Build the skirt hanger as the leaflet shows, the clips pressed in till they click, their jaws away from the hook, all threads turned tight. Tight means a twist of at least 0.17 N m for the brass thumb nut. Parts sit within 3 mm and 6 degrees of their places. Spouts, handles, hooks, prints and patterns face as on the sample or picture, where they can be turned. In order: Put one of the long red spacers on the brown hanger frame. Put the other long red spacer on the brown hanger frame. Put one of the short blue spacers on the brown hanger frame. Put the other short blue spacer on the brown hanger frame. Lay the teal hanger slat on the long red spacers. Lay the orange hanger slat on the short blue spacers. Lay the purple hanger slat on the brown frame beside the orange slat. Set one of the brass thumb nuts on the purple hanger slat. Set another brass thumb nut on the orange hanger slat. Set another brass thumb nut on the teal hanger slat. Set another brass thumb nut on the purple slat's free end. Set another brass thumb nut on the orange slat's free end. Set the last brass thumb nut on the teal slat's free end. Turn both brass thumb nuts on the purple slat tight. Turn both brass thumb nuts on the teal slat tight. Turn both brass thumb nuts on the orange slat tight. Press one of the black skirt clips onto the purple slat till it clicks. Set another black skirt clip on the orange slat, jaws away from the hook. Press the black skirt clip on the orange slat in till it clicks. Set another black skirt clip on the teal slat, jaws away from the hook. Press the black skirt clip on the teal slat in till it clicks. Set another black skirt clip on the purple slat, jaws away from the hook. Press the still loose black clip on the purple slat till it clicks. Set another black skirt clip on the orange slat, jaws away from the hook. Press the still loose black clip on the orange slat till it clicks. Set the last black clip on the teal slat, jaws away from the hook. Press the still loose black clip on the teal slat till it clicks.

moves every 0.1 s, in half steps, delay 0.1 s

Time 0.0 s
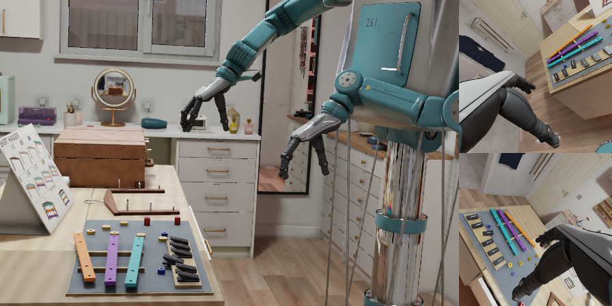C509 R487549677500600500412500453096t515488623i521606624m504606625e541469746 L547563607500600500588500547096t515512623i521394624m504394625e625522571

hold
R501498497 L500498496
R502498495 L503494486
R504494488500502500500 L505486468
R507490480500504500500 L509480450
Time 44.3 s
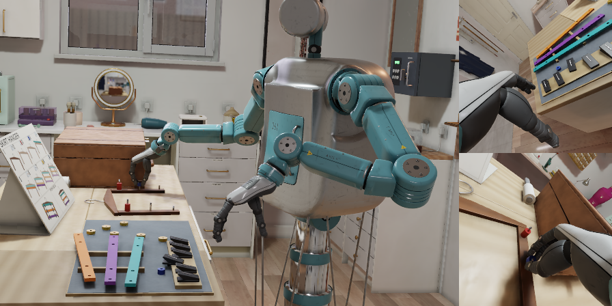C509 R423621830496600498407497536010t515534624i524559625m506561625e519565815 L512600602500600500591500540096t515512623i521394624m504394625e603562589

R500516500
R500510500
hold
hold
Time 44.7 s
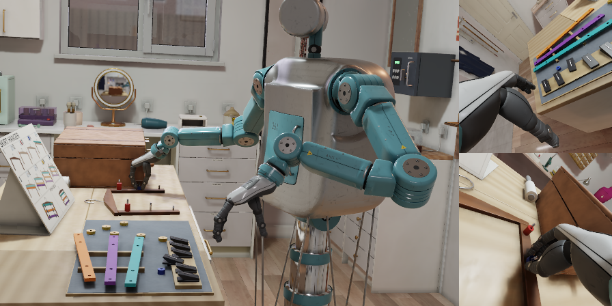C509 R423625830496600499407497536010t515535624i524559625m506561625e519566814 L512600602500600500591500540096t515512623i521394624m504394625e603562589

Rt501503499i500498499m500498499
R500504500t500499500i500499500m500499500
Ri500501500m500501500
R500500500t500498500i500502500m500502500
R503492501t500498500i500503500m500503500
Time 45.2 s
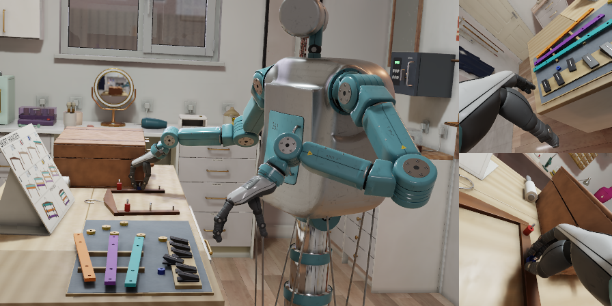C509 R423625830496600498407497536012t515533624i524559625m506562625e519566814 L512600602500600500591500540096t515512623i521394624m504394625e603562589

R501480502t500497500i500503500m500503500
R500460500t500493500i500507500m500506500
R500440500m500504500
R500418500e505468526
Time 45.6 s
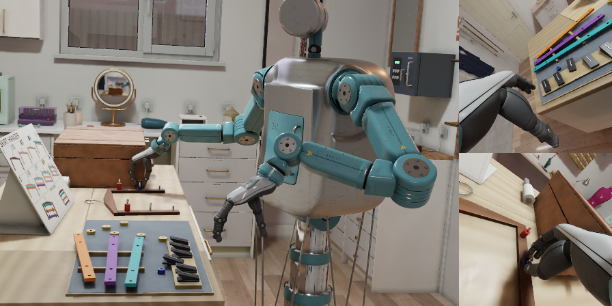C509 R423619830496600498407497536022t515529624i524565625m506567625e520565816 L512600602500600500591500540096t515512623i521394624m504394625e603562589

R498400501
R499392498
R499388498
R500390500
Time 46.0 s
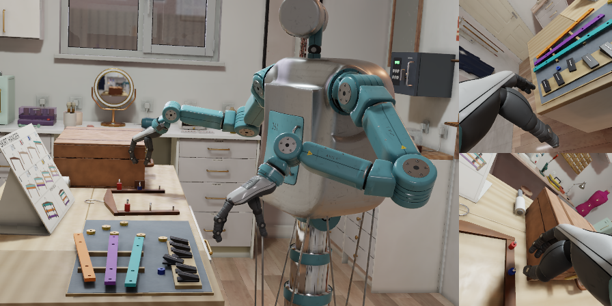C509 R423598830496600499407497536027t515526624i524568625m506568625e520558821 L512600602500600500591500540096t515512623i521394624m504394625e603562589

R500396500
R500410500
R498426501
R500450500
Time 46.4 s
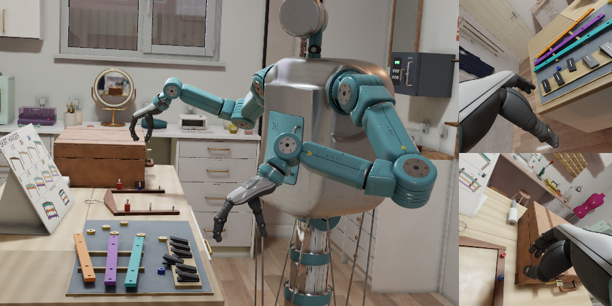C509 R423580830496600498407497536027t515526624i524568625m506568625e518552824 L512600602500600500591500540096t515512623i521394624m504394625e603562589

R500470500
R500486500
hold
hold
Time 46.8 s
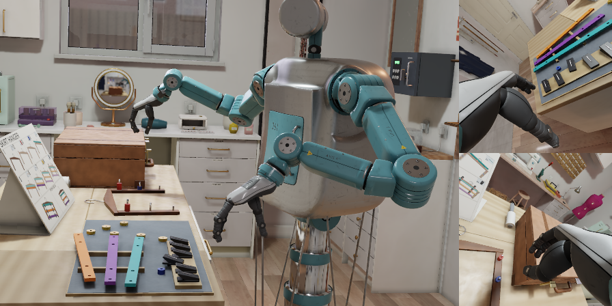C509 R423572830496600498407497536027t515526624i524568625m506568625e516549824 L512600602500600500591500540096t515512623i521394624m504394625e603562589

hold
B501504505
B505514518
B511527536
B515539551
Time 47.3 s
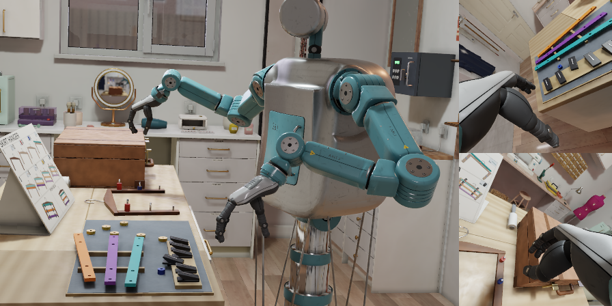C509 R421573825496600498406497534027t515526624i524568625m506568625e514549821 L514599599500600500591500542096t515512623i521394624m504394625e606562587

B517545559
B516545558
B514539551
B510528537
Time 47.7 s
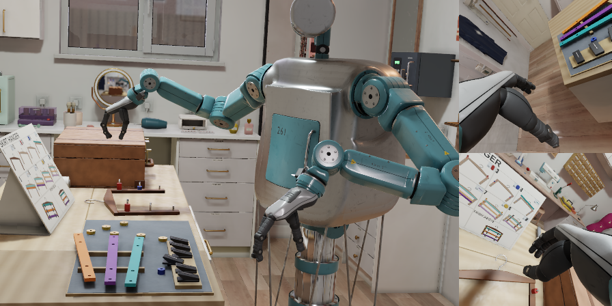C509 R405572778497600498402497518027t515526624i524568625m506568625e497549791 L535600571500600500582500557096t515512623i521394624m504394625e627562575

B505513519
hold
hold
hold
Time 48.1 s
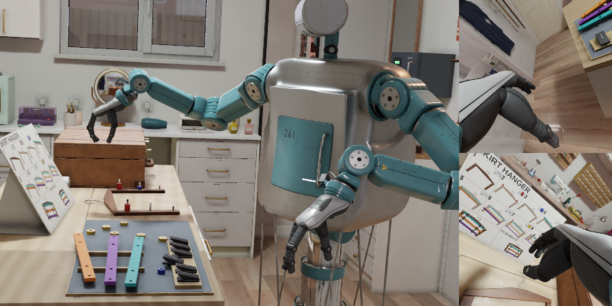C509 R401572758497600498401497511027t515526624i524568625m506568625e492549777 L545600560499600500578500563096t515512623i521394624m504394625e637562572

hold
hold
hold
hold
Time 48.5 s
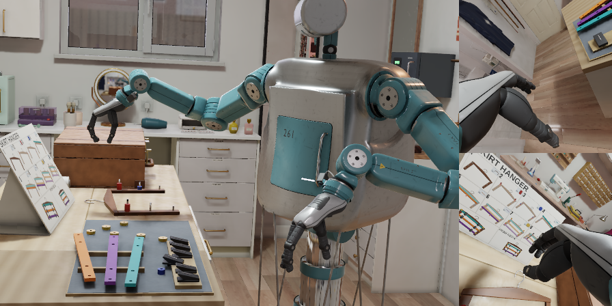C509 R401572759497600498401497511027t515526624i524568625m506568625e492549778 L545600561500600500578500562096t515512623i521394624m504394625e637562572

hold
hold
hold
R504502492500498500500
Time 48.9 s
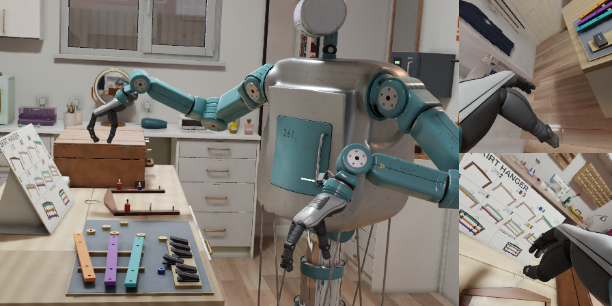C509 R401572759497600498401497511027t515526624i524568625m506568625e492549778 L545600561500600500578500562096t515512623i521394624m504394625e637562572

R508504482500494500500
R516508464500488500500
R523512447500480500500
R530516427500474500500
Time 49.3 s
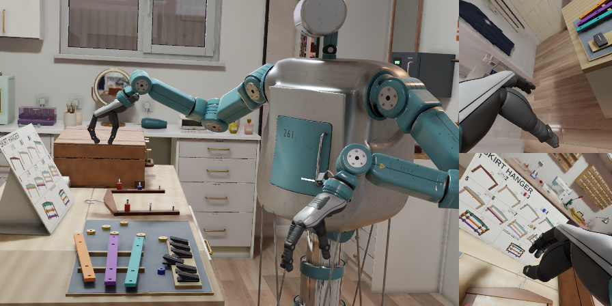C509 R403573755497600497400497507027t515526624i524568625m506568625e493550778 L545600561500600500578500562096t515512623i521394624m504394625e637562572

R536520414500470500500
R541520404500466500500
R542522401502464499500e502502499
R544522400502464499500e496496500
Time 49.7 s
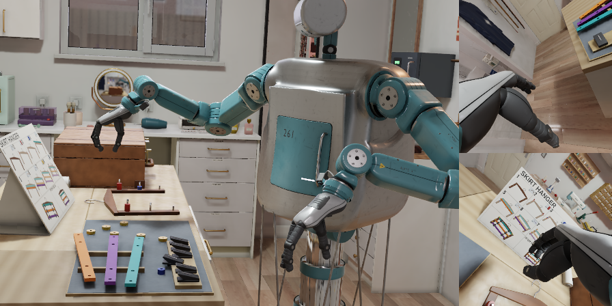C509 R410577738497600498401497486027t515526624i524568625m506568625e495553777 L545600561500600500578500562096t515512623i521394624m504394625e637562572

R544522400500466500500e490496497
R543522398499466498500
R541522399499464498500
R542522401500464500500
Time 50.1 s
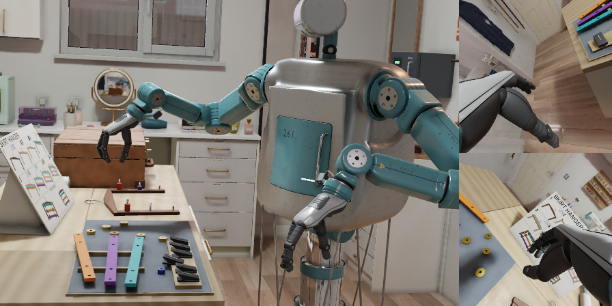C509 R419581717498600498408497462027t515526624i524568625m506568625e493552777 L545600561500600500578500562096t515512623i521394624m504394625e637562572

R542522401498464501500
R541522399498464501500
R541522399499466498500
R542522401500466500500
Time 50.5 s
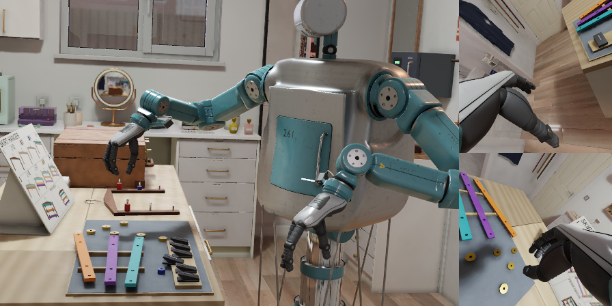C509 R427586699498600498419497442027t515526624i524568625m506568625e486549774 L545600561500600500578500562096t515512623i521394624m504394625e637562572

R542522401500466500500
R541522399500464500500
R540520397499464498500
R540520397500464500500
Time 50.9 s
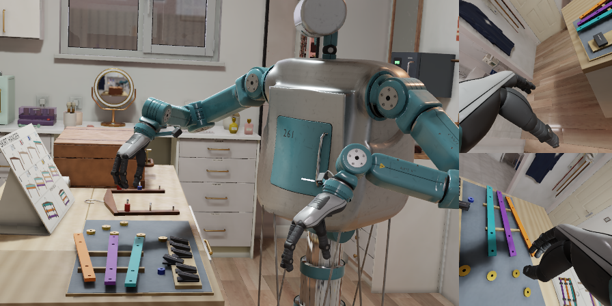C509 R437591676499600499438498421027t515526624i524568625m506568625e477552763 L545600561500600500578500562096t515512623i521394624m504394625e637562572

R543522398500464500500
R544522400500464500500
R542522401500466500500
R542522401500466500500
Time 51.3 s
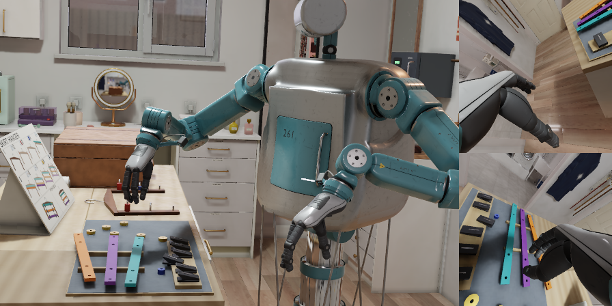C509 R446595655500600499461499408027t515526624i524568625m506568625e473563746 L545600561500600500578500562096t515512623i521394624m504394625e637562572

R544522400500464500500
R544522400500464500500
R542522401500466500500
R542520401500466500500
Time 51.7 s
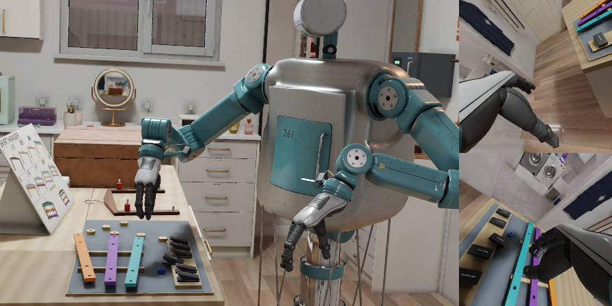C509 R454599637500600500482500402027t515526624i524568625m506568625e471569726 L545600561500600500578500562096t515512623i521394624m504394625e637562572

R541520404500468500500
R536524418498472501500
R527530436497478499500
R517542459500486500500
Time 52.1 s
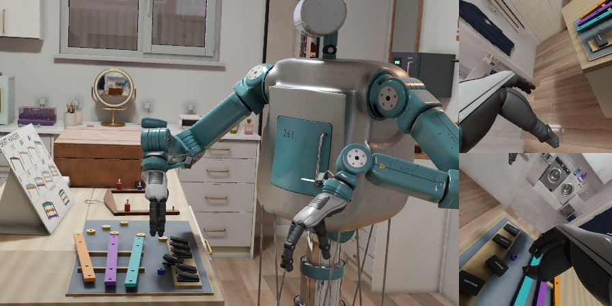C509 R462604616500600501506501400027t515526624i524568625m506568625e472570707 L545600561500600500578500562096t515512623i521394624m504394625e637562572

R509546478500492500500
R505540490
R501528497
R500514500
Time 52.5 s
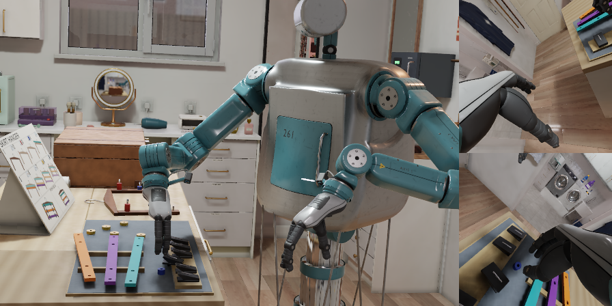C509 R466612609500600500516500401027t515526624i524568625m506568625e475571701 L545600561500600500578500562096t515512623i521394624m504394625e637562572

hold
hold
hold
R501508502
R501516502
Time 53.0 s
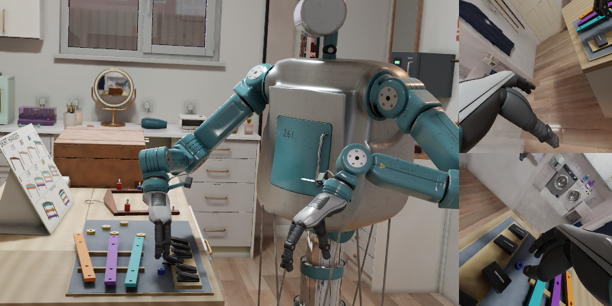C509 R466615608500600500515500401027t515526624i524568625m506568625e475571701 L545600561500600500578500562096t515512623i521394624m504394625e637562572

R503528503
R503534503
R503534503
R500528500
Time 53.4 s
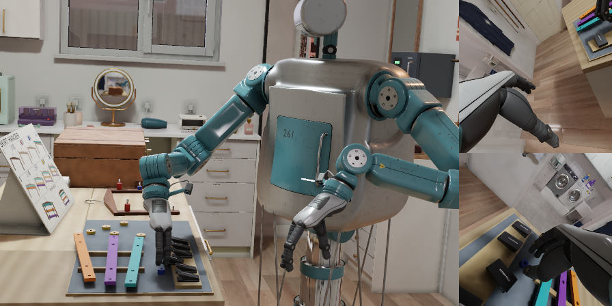C509 R466620609500600500515500401027t515526624i524568625m506568625e477573702 L545600561500600500578500562096t515512623i521394624m504394625e637562572

R500524500
R500518500
R500510500
R500504500
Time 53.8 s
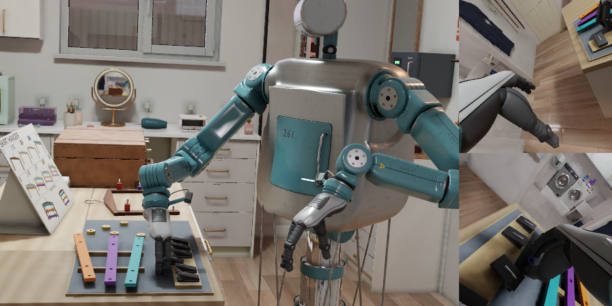C509 R466625609500600500515500401027t515526624i524568625m506568625e478574701 L545600561500600500578500562096t515512623i521394624m504394625e637562572

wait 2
Rt500506500i500496500m500496500
hold
Rt500506500i500496500m500496500
Rt500505499i500496500m500496500
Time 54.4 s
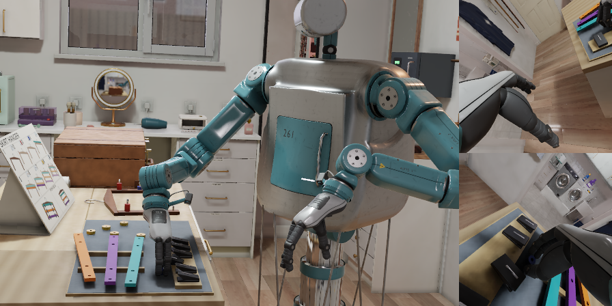C509 R466626609500600500515500401021t515529625i524565625m506565625e478574701 L545600561500600500578500562096t515512623i521394624m504394625e637562572

Rt500505500i500496501m500496501
Rt500505500i500496500m500496500
Ri500495500m500495500
Rt501502499i499497499m500499499
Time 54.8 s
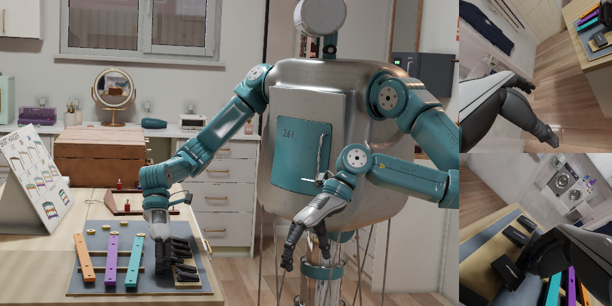C509 R466626609500600500515500401013t515533625i524561626m506561626e478574701 L545600561500600500578500562096t515512623i521394624m504394625e637562572

Rt501506498i499496499m500498499
Rt501510496i499495498m500497498
R500496500i499495498
R500488500t501510497i499494498m500496498
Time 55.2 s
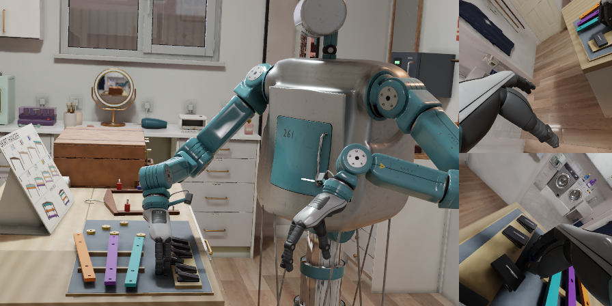C509 R466626609500600500515500401010t515534624i524560626m506560625e478574701 L545600561500600500578500562096t515512623i521394624m504394625e637562572

R500474500
R500460500
R500458500
R500466500
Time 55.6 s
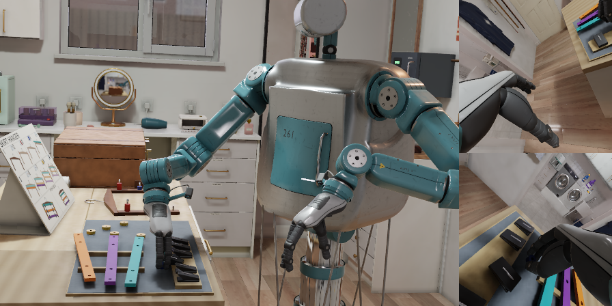C509 R466621609500600500515500401009t515535624i524560625m507559625e477573702 L545600561500600500578500562096t515512623i521394624m504394625e637562572

R500480500
hold
R500498500
hold
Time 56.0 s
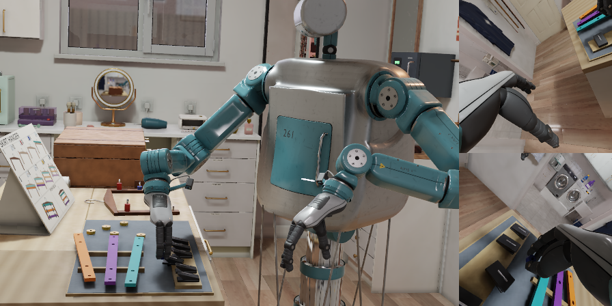C509 R466616609500600500515500401009t515535624i524559625m507559625e476572702 L545600561500600500578500562096t515512623i521394624m504394625e637562572

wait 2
R499500498e519514493
Re536528487
Re545532483
Re544528481
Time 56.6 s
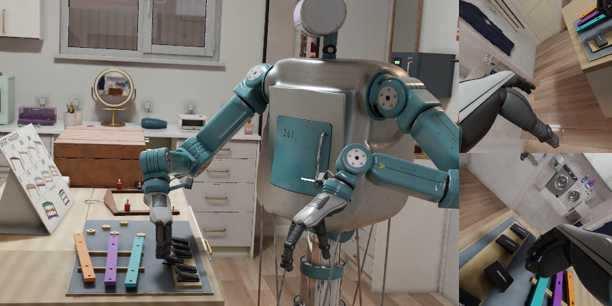C509 R466616609500600500515500401009t515535624i524559625m507559625e479575701 L545600561500600500578500562096t515512623i521394624m504394625e637562572

Re545526479
Re538520481
hold
hold
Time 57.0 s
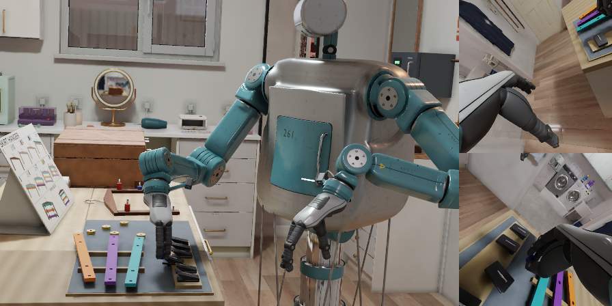C509 R466616609500600500515500401009t515535624i524559625m507559625e488580696 L545600561500600500578500562096t515512623i521394624m504394625e637562572

hold
R500490500
R499478503e487492505
R496464508e475488514
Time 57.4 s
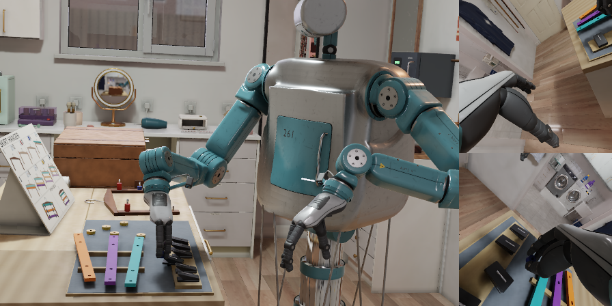C509 R466615609500600500515500401009t515535624i524559625m507559625e488580696 L545600561500600500578500562096t515512623i521394624m504394625e637562572

R493456515500504500500e475488518
R482460532500510500500
R472472551500518500500
R461488572500524500500
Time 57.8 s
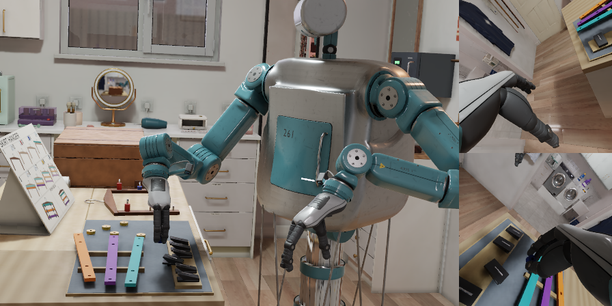C509 R464607614500600500511500401009t515535624i524559625m507559625e484578700 L545600561500600500578500562096t515512623i521394624m504394625e637562572

R452496589500530500500
R447500599499532498500
R446500601500532500500
R446500601500534500500
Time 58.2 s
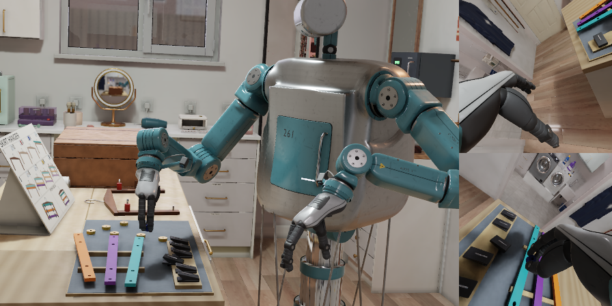C509 R454606632500600499489499401009t515535624i524559625m507559625e483581715 L545600561500600500578500562096t515512623i521394624m504394625e637562572

R446500601502534499500e515502573
R449502603502534499500
R454502605502534499500
R459500607500534500500
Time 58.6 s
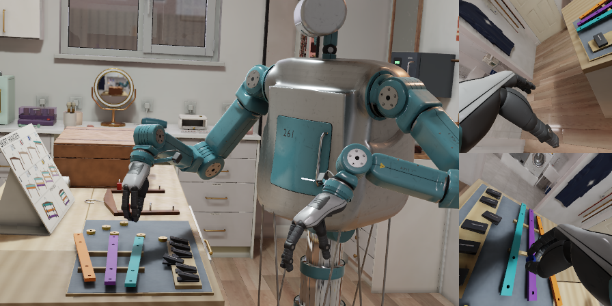C509 R443606654500600500465500406009t515535624i524559625m507559625e486581731 L545600561500600500578500562096t515512623i521394624m504394625e637562572

R466500609500534500500
R473502610501536502500
R478502613503536501500e545494564
R483500613502536499500e552496558
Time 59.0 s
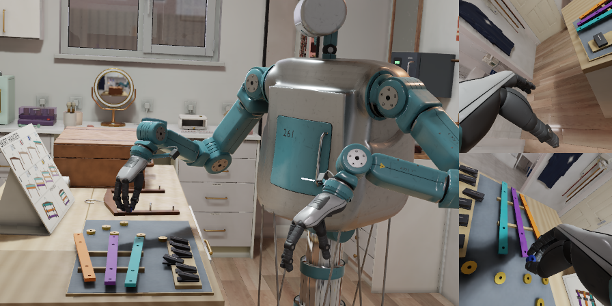C509 R436606677499600499443499418009t515535624i524559625m507559625e492579747 L545600561500600500578500562096t515512623i521394624m504394625e637562572

R490500615502534499500t500509497i499493498m500497499
R498500614500534500500
R502502614500536500500
R509502614500536500500
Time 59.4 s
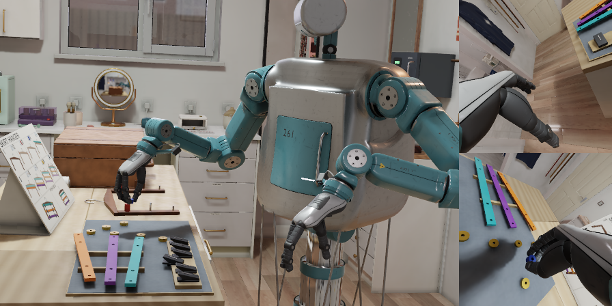C509 R434606701500600499424499435009t515535624i525559625m507560625e504578759 L545600561500600500578500562096t515512623i521394624m504394625e637562572

R514500612502534499500
R517500613502534499500
R519502613502534499500
R519502613502534499500
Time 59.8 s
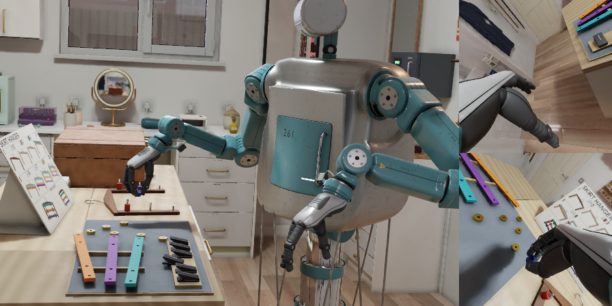C509 R437606724500600499410499456009t515535624i525559625m507560625e519576767 L545600561500600500578500562096t515512623i521394624m504394625e637562572

R517500609502532499500
R516502599502528499500
R515506584500524500500
R512516560500518500500
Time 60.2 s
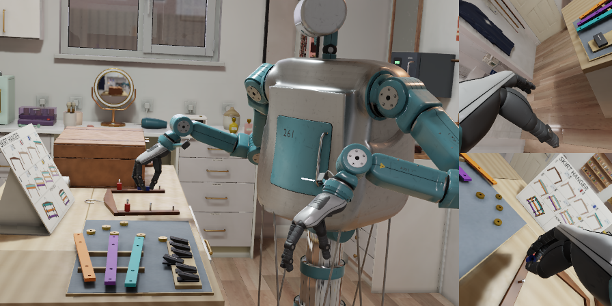C509 R441606746500600500403500477009t515535624i525559625m507560625e531574769 L545600561500600500578500562096t515512623i521394624m504394625e637562572

R507526536502512499500
R502528516502506499500
R500524504
R500514500t502510497
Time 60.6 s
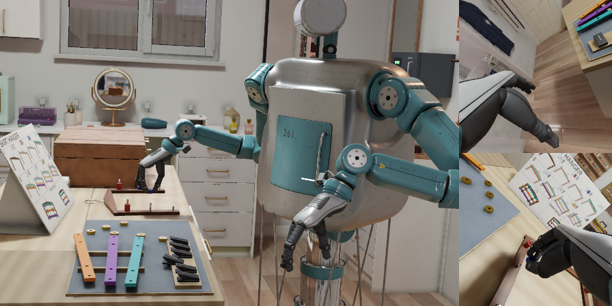C509 R442611753500600500401500484009t515535624i525559625m507560625e535575768 L545600561500600500578500562096t515512623i521394624m504394625e637562572

hold
R500500500
hold
hold
R500506500499500503500e503508490
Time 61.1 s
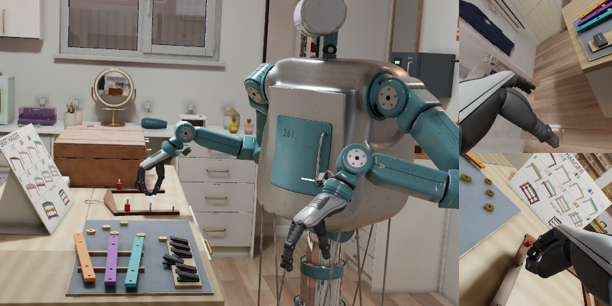C509 R442612753500600500401500484009t515535624i525559625m507559625e536575768 L545600561500600500578500562096t515512623i521394624m504394625e637562572

R502512499
R503518497499500503500
R505522496497500503500
R504520499
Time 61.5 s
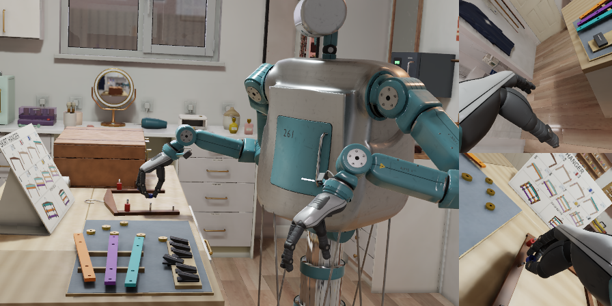C509 R442615753498600499401498484009t515535624i525559625m507560625e537577766 L545600561500600500578500562096t515512623i521394624m504394625e637562572

R502514499
R500510500
R500510500
R500508500
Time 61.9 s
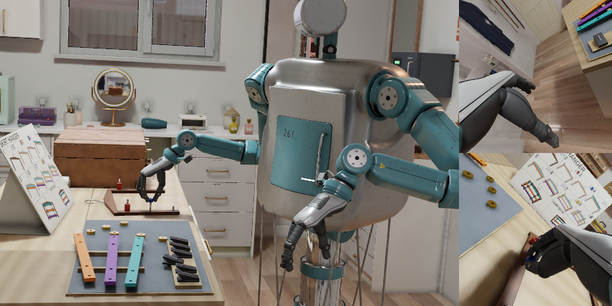C509 R443618753498600498401497484009t515535624i525559625m507559625e538577765 L545600561500600500578500562096t515512623i521394624m504394625e637562572

R500508500
hold
hold
hold
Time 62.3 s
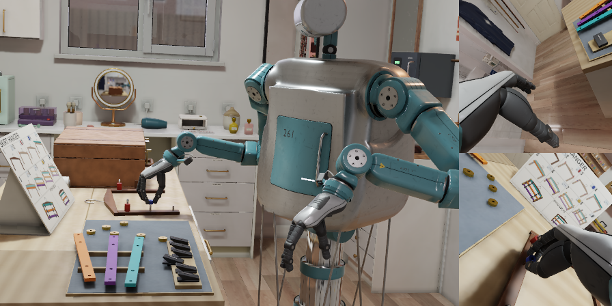C509 R443619753498600498401497484009t515535624i525559625m507559625e539578764 L545600561500600500578500562096t515512623i521394624m504394625e637562572

R500504500
R500512500
R500520500
R500524500
R500522500
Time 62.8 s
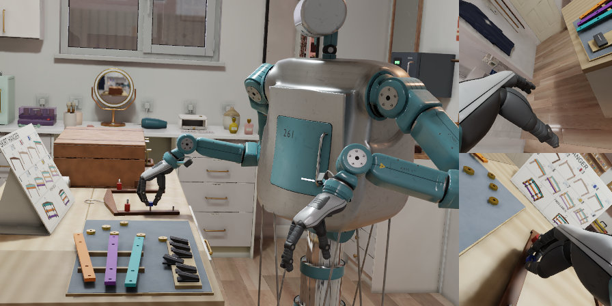C509 R443621753498600498401497484009t515535624i525559625m507559625e539578764 L545600561500600500578500562096t515512623i521394624m504394625e637562572

R500516500
R500510500
hold
hold
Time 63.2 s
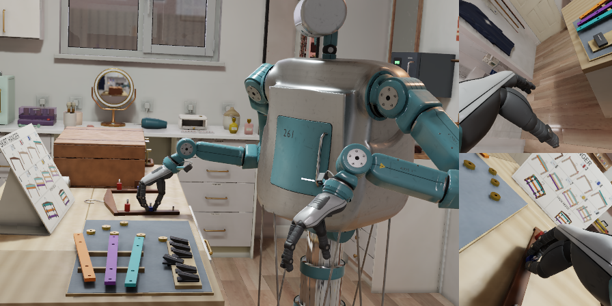C509 R443625753498600498401497484009t515535624i525559625m507559625e539579763 L545600561500600500578500562096t515512623i521394624m504394625e637562572

Rt501507498i498495498m500498499
R500502500t500502500i499498500m500499500
Rt500499500i500501500m500501500
R500500500t500499500
